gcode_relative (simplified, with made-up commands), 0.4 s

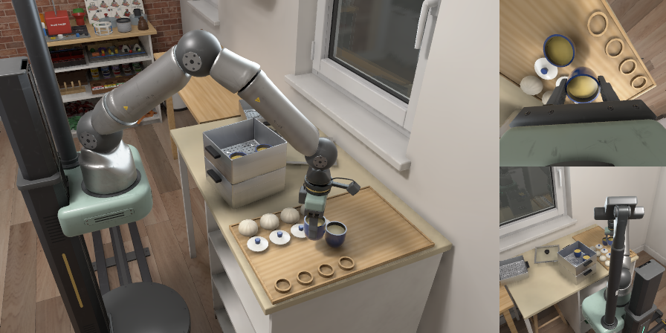R 518 -339 90, 1 0 -100, -61 -80 0, 58. Base. Camera 52 -1066 837, 30 78 -55, 93 -37 -1

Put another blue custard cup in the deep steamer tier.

G91 G1 X-1.9 Y43.5 Z79.1 A0.0 B0.0 C0.0 S51.8
